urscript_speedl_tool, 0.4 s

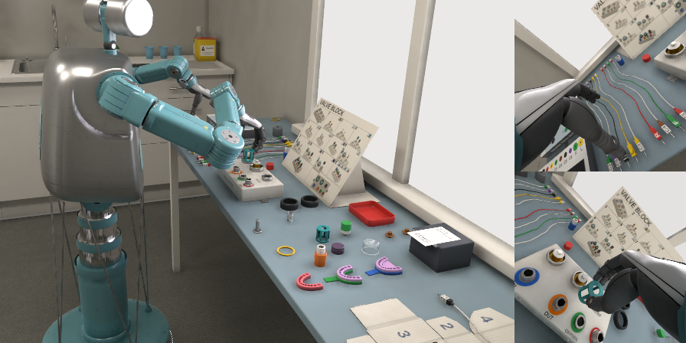R -9 571 1706, -1 100 0, 90 1 44, 33, tips 16 22 124, 24 69 125, 7 70 125. L -188 551 2031, 0 100 0, -93 0 -37, 96, tips 15 12 123, 21 -106 124, 4 -106 125. Base. Camera 716, 1 36 93, 100 -3 0

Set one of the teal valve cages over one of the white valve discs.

speedl(in_tool([0.204, 0.095, -0.016, 0.00, 0.00, 0.00]), a=5) # right
rq_move(207) # right
set_thumb([0.000, 0.000, 0.000]) # right
set_index([0.000, 0.000, 0.000]) # right
set_middle([0.000, 0.000, 0.000]) # right
speedl(in_tool([0.000, 0.000, 0.000, 0.00, 0.00, 0.00]), a=5) # left
rq_move(0) # left
set_thumb([0.000, 0.000, 0.000]) # left
set_index([0.000, 0.000, 0.000]) # left
set_middle([0.000, 0.000, 0.000]) # left
set_base([0.000, 0.000, 0.000])
